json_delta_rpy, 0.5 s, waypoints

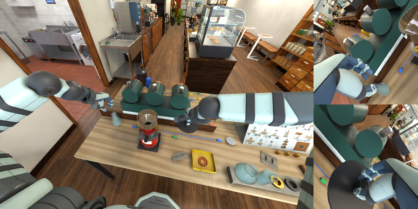R 494 -87 1100, 0 -1 -100, 100 2 0, 16, tips 13 24 104, 20 51 105, 5 53 105, -8 36 47. L 463 333 1158, -1 0 -100, -98 18 1, 20, tips 13 -23 104, 20 -55 105, 5 -55 105, -8 -34 55. Base. Head 10 45. Camera 135 16 1563, 69 12 -71, 17 -98 0

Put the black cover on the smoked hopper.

{"right": {"position": {"x": -1.9, "y": 113.1, "z": 53.4}, "rotation": {"roll": 0.2, "pitch": 0.2, "yaw": 12.5}, "grip": 0.01, "thumb": {"thumb_x": 2.0, "thumb_y": 23.3, "thumb_z": -9.0}, "index": {"index_x": -1.8, "index_y": -10.2, "index_z": -3.8}, "middle": {"middle_x": -0.4, "middle_y": -12.9, "middle_z": -5.9}, "ring": {"ring_x": 0.0, "ring_y": -0.2, "ring_z": 0.2}}, "left": {"position": {"x": 0.0, "y": 0.0, "z": 0.2}, "thumb": {"thumb_x": 0.0, "thumb_y": -0.1, "thumb_z": 0.0}, "index": {"index_x": -0.7, "index_y": -0.1, "index_z": 0.1}, "middle": {"middle_x": 0.0, "middle_y": -0.7, "middle_z": -0.3}, "ring": {"ring_x": 0.0, "ring_y": 0.0, "ring_z": 0.1}}, "base": {"forward": -0.2, "left": -0.2, "turn_left": 0.0}}
